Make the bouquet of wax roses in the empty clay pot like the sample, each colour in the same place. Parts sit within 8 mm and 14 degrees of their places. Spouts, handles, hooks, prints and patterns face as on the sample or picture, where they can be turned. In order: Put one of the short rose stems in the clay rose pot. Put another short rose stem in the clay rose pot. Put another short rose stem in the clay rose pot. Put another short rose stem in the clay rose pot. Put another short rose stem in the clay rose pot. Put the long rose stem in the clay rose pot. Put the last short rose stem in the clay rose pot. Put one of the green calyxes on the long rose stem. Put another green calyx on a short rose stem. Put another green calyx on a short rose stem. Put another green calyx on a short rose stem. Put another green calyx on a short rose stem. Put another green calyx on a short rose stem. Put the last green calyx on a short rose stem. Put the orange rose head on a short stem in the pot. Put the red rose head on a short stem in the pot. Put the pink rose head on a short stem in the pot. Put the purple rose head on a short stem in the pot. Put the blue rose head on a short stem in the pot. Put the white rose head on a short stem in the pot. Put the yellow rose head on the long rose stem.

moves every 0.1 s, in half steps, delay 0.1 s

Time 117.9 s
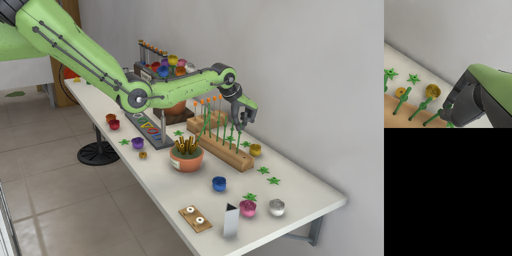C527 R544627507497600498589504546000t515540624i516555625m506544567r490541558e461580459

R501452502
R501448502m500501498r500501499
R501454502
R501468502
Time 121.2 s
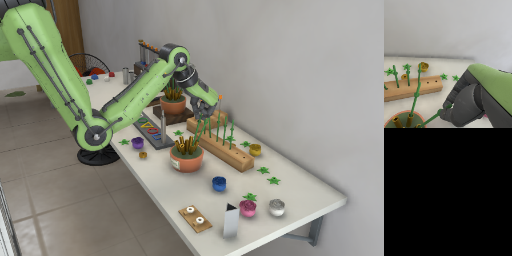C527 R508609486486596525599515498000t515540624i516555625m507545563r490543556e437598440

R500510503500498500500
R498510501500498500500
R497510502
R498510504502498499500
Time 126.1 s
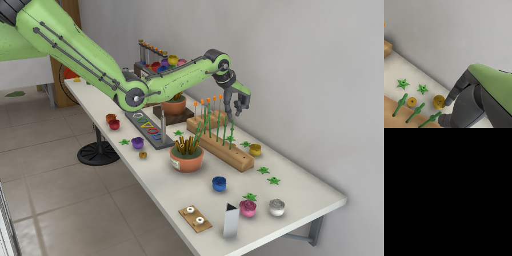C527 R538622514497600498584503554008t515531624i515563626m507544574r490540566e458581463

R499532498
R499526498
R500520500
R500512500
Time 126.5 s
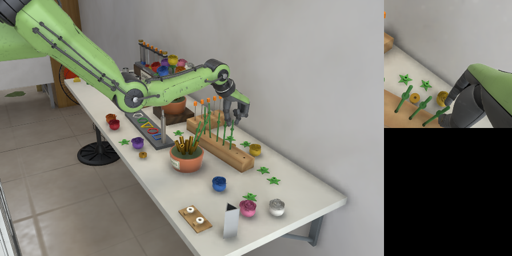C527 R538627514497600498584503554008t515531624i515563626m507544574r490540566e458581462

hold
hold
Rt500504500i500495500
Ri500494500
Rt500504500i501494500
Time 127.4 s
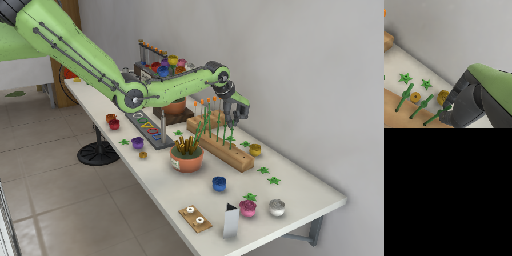C527 R538628514497600498584503554000t515536624i516555626m507544574r490540566e458581462

Rt501504498i501494498m500500499r500500499
Rt501509497i501491497m500500497r500500497
Rt501512496i502488496
Rm500500497r500500497
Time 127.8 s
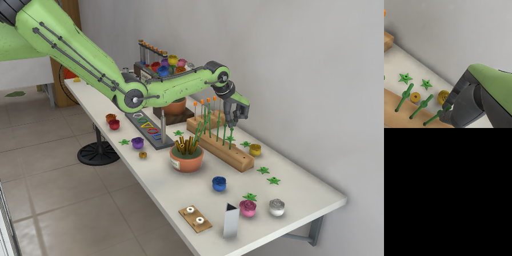C527 R538628514497600498584503554000t515537624i516553626m507544572r490540564e458581462

Rt501512496m500500497r500500497
Rm500500497
Rm500500497r500500497
hold
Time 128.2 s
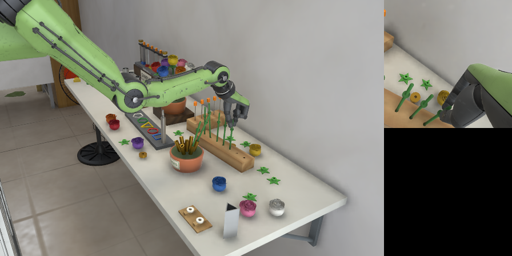C527 R538628514497600498584503554000t515537624i516553626m507544569r490540561e458581462

R498496501m500500497r500501497
R500482500
R501466502
R501454502t502512496m500500497r500501498
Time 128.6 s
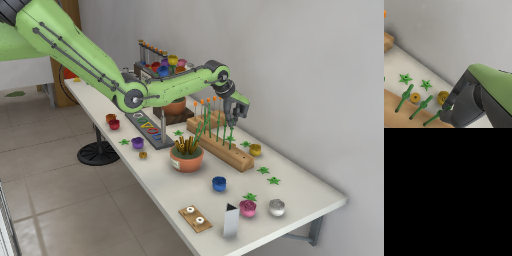C527 R538627514497600498584503554000t515537624i516553626m507544566r490541558e458581462

R501448502
R501452502
R501464502
R500482500
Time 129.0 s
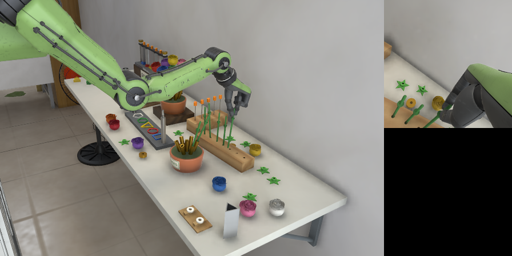C527 R539616515497600498584503554000t515537624i516553626m507544563r490542556e459580463

hold
hold
hold
R496492485497500502500
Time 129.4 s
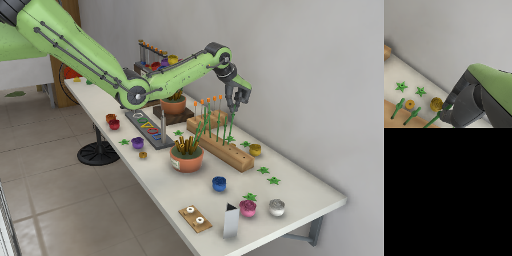C527 R539614514497600498584503554000t515537624i516553626m507544563r490542556e460580463

R494486467492502503500
R491482449491504507500
R487482441489508509500
R488484449492506506500
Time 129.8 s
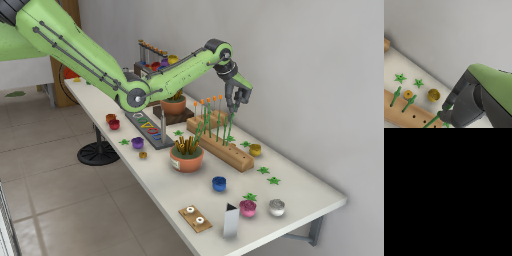C527 R536611505493599492586510550000t515537624i516553626m507544563r490542556e460581459

R492490463492504503500
R495496481
hold
hold
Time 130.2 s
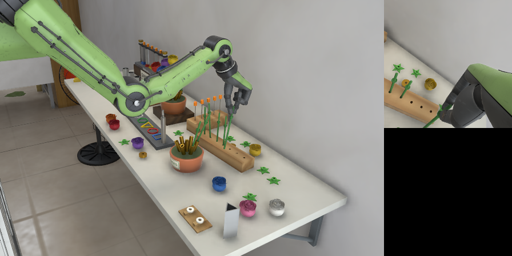C527 R535609500491599489586513549000t515537624i516553626m507544563r490542556e460582457

hold
B498500505
B494500518
R498498501 B487500536
B481499552
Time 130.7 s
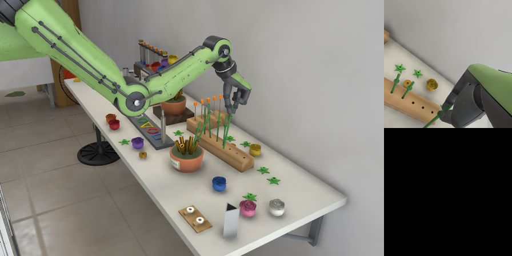C527 R534610502491599489585513550000t515537624i516553626m507544563r490542556e459582458

R494496502 B478499561
B478499563
R500500500500500500500 B479499557
B483499547
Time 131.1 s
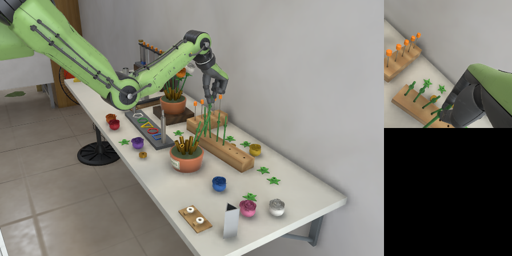C527 R514609527493599488574513566000t515537624i516553626m507544563r490542556e449582470

B489500530
R503500500 B496500512
R504502499
hold
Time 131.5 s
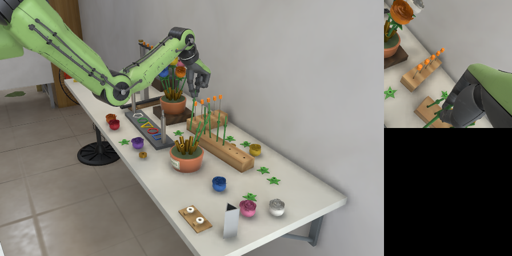C527 R505609535494599487569513571000t515537624i516553626m507544563r490542556e446582473

hold
R497498500
hold
hold
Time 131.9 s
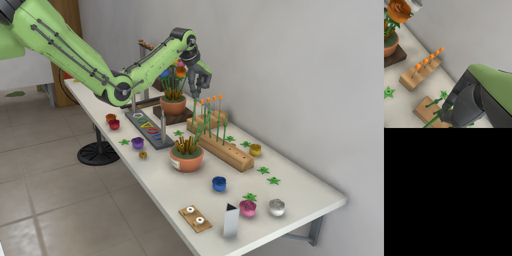C527 R506609535494599487569513571000t515537624i516553626m507544563r490542556e446582472

hold
R502500499
R503492485497500500500
R505482468493500501500
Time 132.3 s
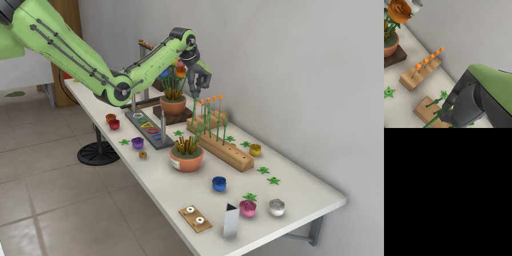C527 R506609534494599487569513571000t515537624i516553626m507544563r490542556e446582472

R506472455490504500500
R506468449493506501500
R501484456491506502500
R497504467492506503500
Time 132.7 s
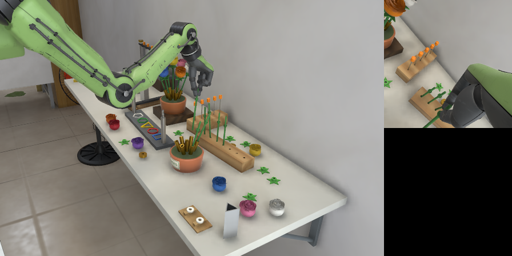C527 R507604524494598481571517568000t515537624i516553626m507544563r490542556e449583468

hold
R499504496
R500500500
hold
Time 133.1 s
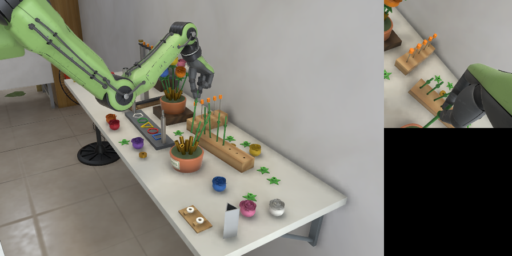C527 R507605521492597479572520566000t515537624i516553626m507544563r490542556e449583467

hold
R502504499
R503508498
R502512496
R502512496500502500500
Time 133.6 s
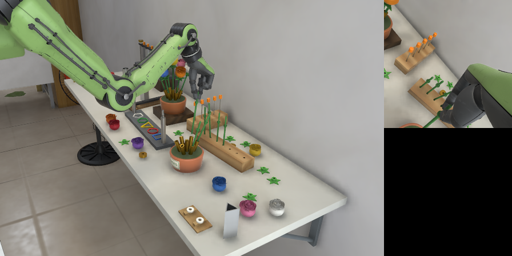C527 R507606521492597479572520566000t515537624i516553626m507544563r490542556e449583467

R500510497
R499508498
R498510497
R498510497
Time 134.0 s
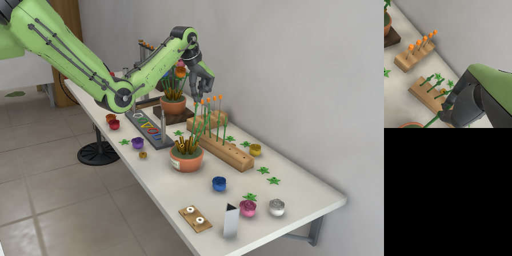C527 R507608520492597479573520565000t515537624i516553626m507544563r490542556e448584466

R498510497
R498510497
R498512497
R499512496
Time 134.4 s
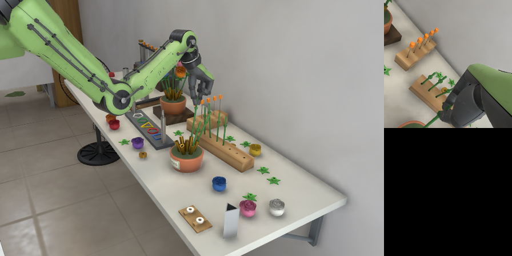C527 R507610520492597479573520565000t515537624i516553626m507544563r490542556e447585464

R499510496
R498510497t503511496i502488495m500501500r500501499
R498510497500500500500
R498510497
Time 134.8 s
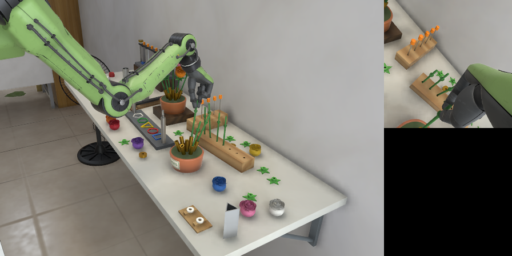C527 R507613519492597479573520565000t515537624i516553626m507545563r490543556e447586463

R498510497
R498512497
R498510497
R498510497
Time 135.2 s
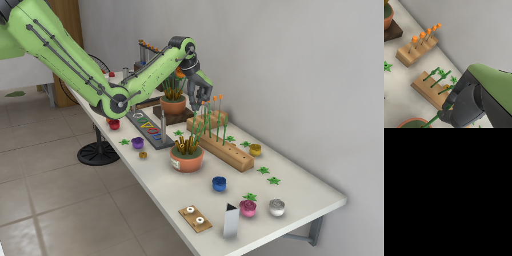C527 R506615518492597478573520565000t516537624i516553626m507545563r490543555e445587462

R499506498
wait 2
R500500500t501506498i501493497
Rt500501500i500499500
Rt500499500i500501500
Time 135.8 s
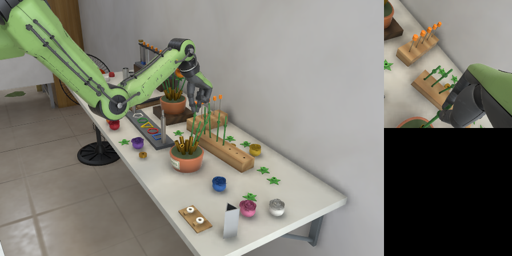C527 R506616518492597478573520565000t516537624i516553625m507545563r490543555e445588462

Rt500498500i500502500
Rt500496500i500503500
Rt500496500i499504500
Ri499505500m500500501r500499501
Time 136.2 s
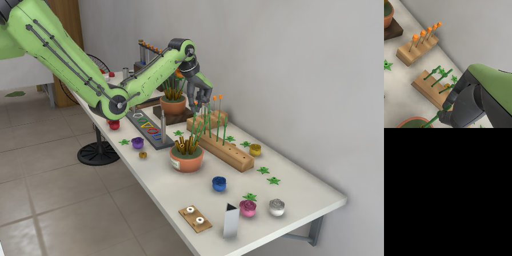C527 R506616518492597478573520565000t515535624i516555626m507545563r490543555e445588462

R500500500t500499500i499505500m500498504r500499505
Rm500499503r500498508
Ri500502500m500499507r500498508
Rm500500504r500499505
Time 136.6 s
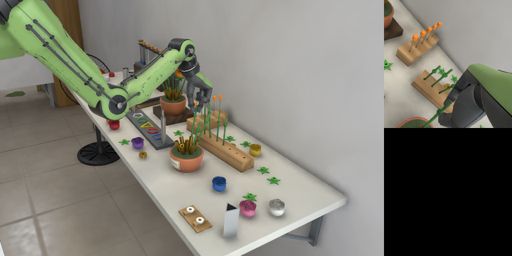C527 R506616518492597478573520565005t515532624i515561626m507544566r490541561e445588462

Rr500499503
Rm500500502
hold
Rm499500502
R501492502m499500502
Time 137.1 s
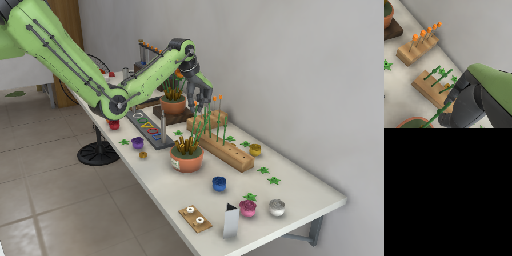C527 R506616518492597478573520565005t515532624i516561626m507543572r490540566e445588462

R503476508m500500502
R510460513t500498501i500502500m500500502
R518450514502502499500
R535456513506510495500t500499500
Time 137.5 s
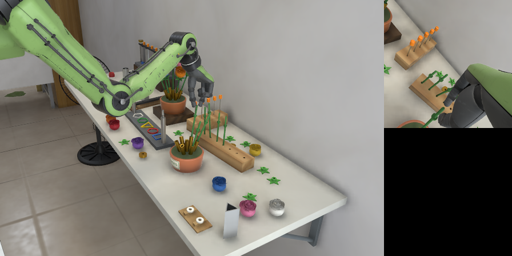C527 R507610520492597479573520565007t515531624i516562626m506543574r490540566e447586464

R566478507513522490500
R587502501519530488500
R586524496520532490500
R572532495518528491500
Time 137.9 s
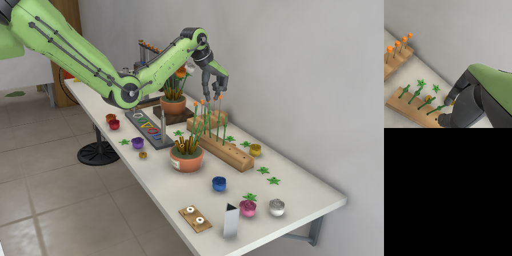C527 R522607521496599490584509553008t515531624i516563626m506543574r490540566e454581464

R551528493517520492500
R533518494511514494500
R516510495505506496500
hold
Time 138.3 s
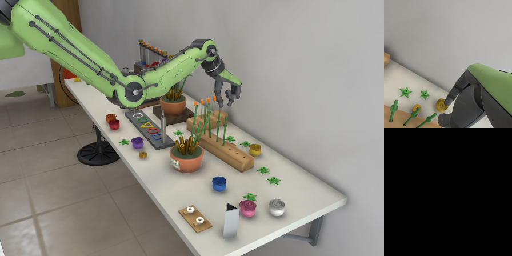C527 R532612521500600500591500541008t515531624i516563626m506543574r490540566e457579462

hold
hold
R501518502498500501500
R504536505496498505500
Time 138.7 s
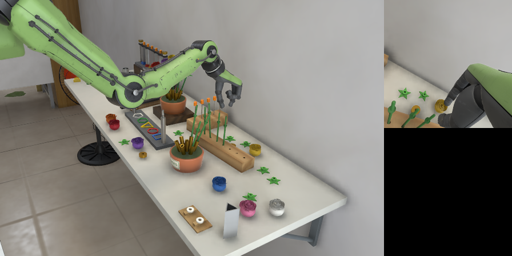C527 R532614521500600500591501542008t515531624i516563626m506543574r490540566e457579462

R504548505
R502548503500498503500
R500544500
R499532498500498500500
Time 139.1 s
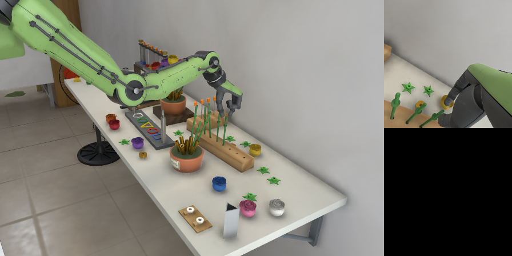C527 R533623522497600498590503543008t515531624i516563626m506543574r490540566e457579463

R499526498
R499520498
R500510500
hold
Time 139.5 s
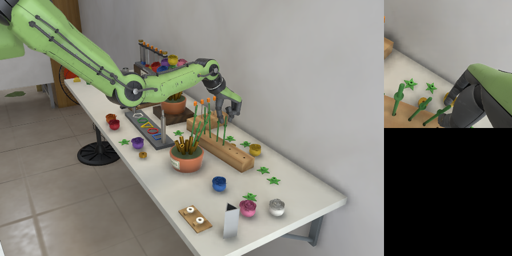C527 R533628521497600498590503543008t515531624i516563626m506543574r490540566e456579463

hold
Rt500504500i500495500
Rt500505500i500494500
Ri500494500
Rt500504500i501494500
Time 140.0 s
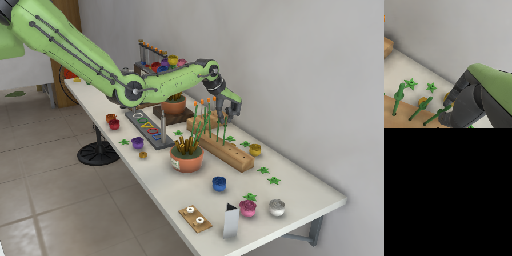C527 R533628521497600498590503543002t515534624i516559626m506543574r490540566e456579463

Rt500504500i501494500
Ri501494499
Rt499501500i500497499
Rt500505498i501493497m500500499
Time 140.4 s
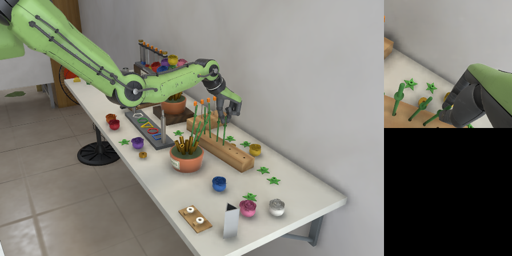C527 R533628521497600498590503543000t515536625i516554626m506543574r490540566e456579463

Rt501510496i502490496m500500497r500500497
Rt501512496i502488496
Rt501512496i502489496m500500497r500500497
Rm500500497r500500497
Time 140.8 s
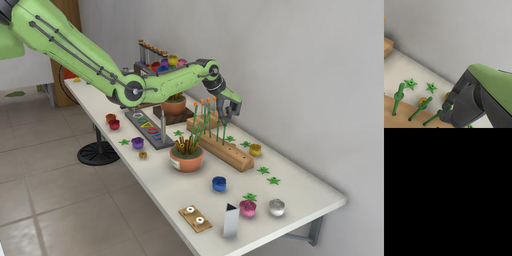C527 R533628521497600498590503543000t515537624i517553626m506544572r490540563e456579463

Rm500500497
Rm500500497r500500497
hold
R500498500t502511496m500500497r500501497
R500484500
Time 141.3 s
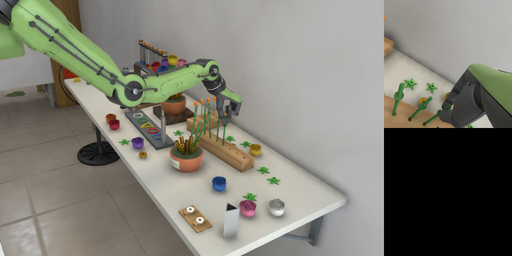C527 R533628521497600498590503543000t515537624i517553626m506544568r490540559e456579463

R500466500500502500500m500500497r500501498
R501452502
R501448502m500501498r500501499
R501454502500502500500
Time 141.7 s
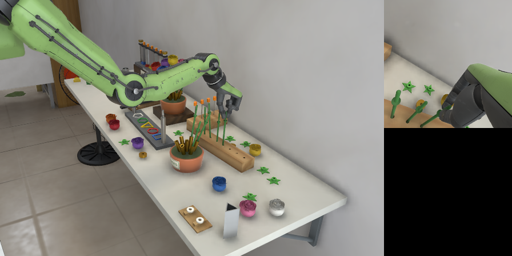C527 R533620521498600498590503542000t516537624i517553626m506544564r490541557e457578463

R501464502
R501480502m500501499r500501499
hold
R498500501
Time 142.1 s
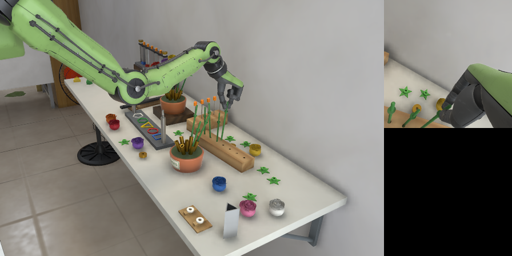C527 R533614521497600498591503542000t516537624i517553626m506545563r490542556e458577464

hold
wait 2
R484484499496496501500
R464468500493488501500
R437460516495476496500
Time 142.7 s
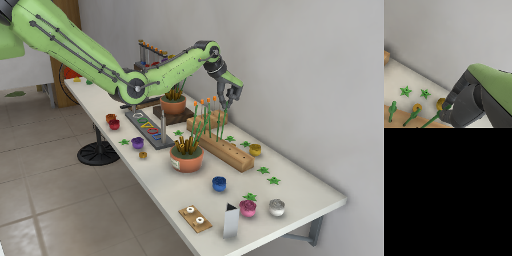C527 R531612521497600496590504544000t516537624i517553626m506545563r490543556e457579463

R415462534495464494500
R399468543494454489500
R391474542495448486500
R387484525490444487500
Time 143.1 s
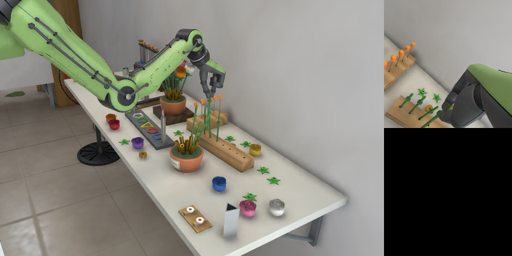C527 R516605527504600493577502564000t516537624i517553626m506545563r490543556e449584465

R390492502486444488500
R404500478481450489500
R421508460479460493500
R447514458482472496500
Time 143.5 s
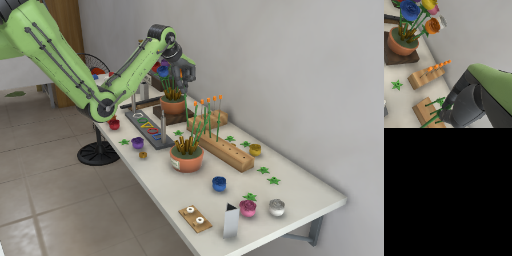C527 R494603527518598488547503588000t516537624i517553626m506545563r490543556e434592465

R471516467486484498500
R488512481
Rt503511497
R500500500498500501500
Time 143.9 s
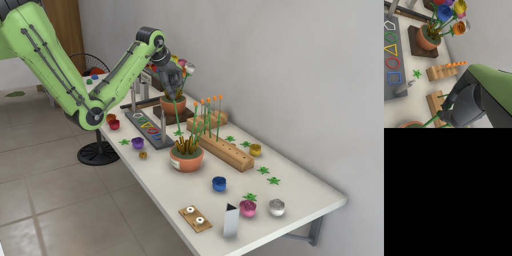C527 R486605520522596481534510593000t516537624i517553626m506545563r490543556e429595461

hold
R500500500
hold
R503504500498498501500
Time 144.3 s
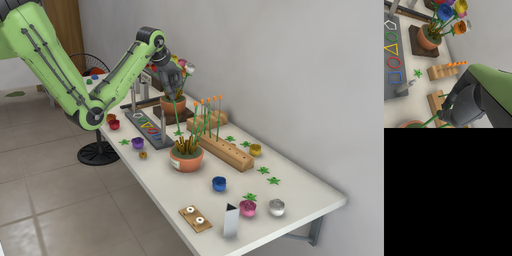C527 R486605520521596481534511593000t517537624i517553626m506545563r490543556e429595462

R506508501497498500500
R506510501
R504510499
R503510498
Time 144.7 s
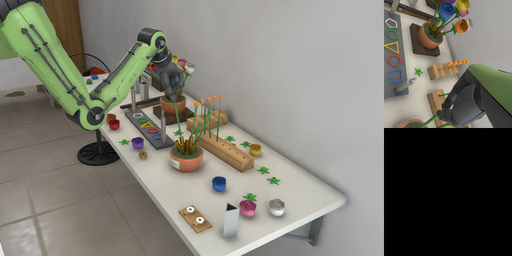C527 R487607520522595480533512593000t517537624i517553626m506545563r490543556e429595461

R502510496500502500500
R500510497
R500510497
R500510497502502499500
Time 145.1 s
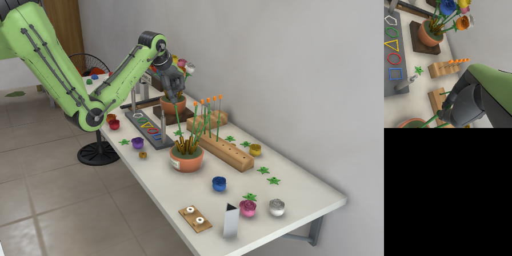C527 R488609519522595479534512593000t517537624i517553626m506545563r490543556e429596460

R503510498
R503510498
R502510496
R500510497500502500500
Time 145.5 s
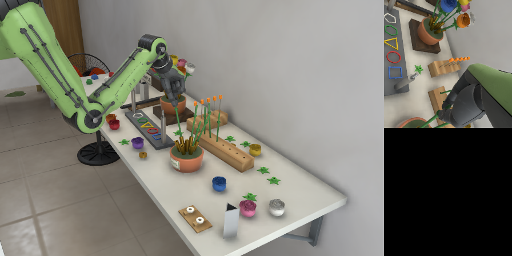C527 R488611518522595480535512593000t517537624i517553626m506545563r490543556e428596459

R500510497
R502510496t501511496
R502510496
R503510498502502499500
